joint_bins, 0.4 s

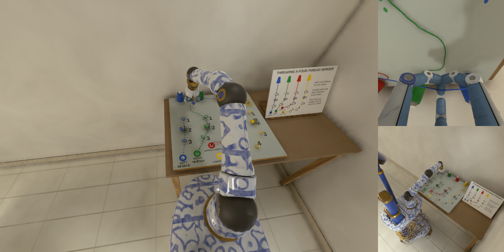R joints 11 56 32 62 -35 53 -35, 733 43 831, 30 -1 -95, 52 84 16, 0, tips 0 -7 133, 6 4 134, -7 4 133. Torso joints 438. Base. Head -6 51. Camera 16 143 1456, 62 -7 -78, -11 -99 0

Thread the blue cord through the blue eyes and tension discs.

143 117 132 150 126 117 110 0 128 128 128 128 128 128 128 128 128 128 128 128 128 128 128
